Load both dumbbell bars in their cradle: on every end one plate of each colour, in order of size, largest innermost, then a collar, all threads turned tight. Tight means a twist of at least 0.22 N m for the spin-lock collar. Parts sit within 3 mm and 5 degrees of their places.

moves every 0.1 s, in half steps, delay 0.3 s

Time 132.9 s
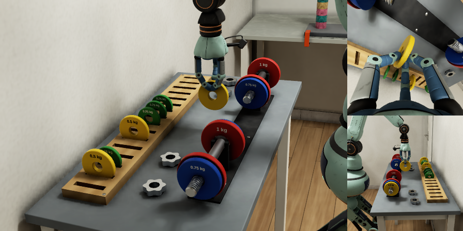C525 R521624556499600500463500407004t500482646i504504645m495503646e583505529

R511500439
R511502448
R511502456
R506500475
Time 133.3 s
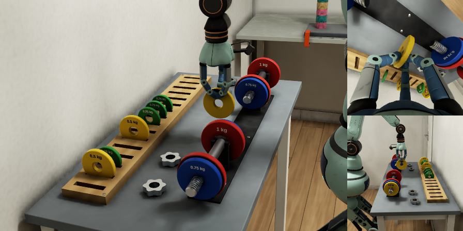C525 R524624543499600500463500407004t500482646i504504645m495503646e587504526

hold
hold
hold
R500498500501500499500
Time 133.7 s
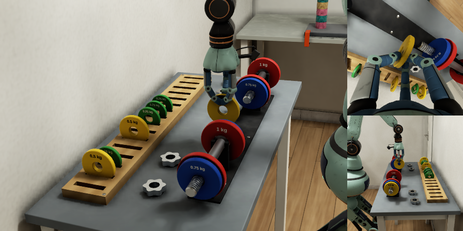C525 R525625536499600500463500407004t500482646i504504645m495503646e589503525

R503500497
R512514483
R519528468501498499500
R522532459501496499500
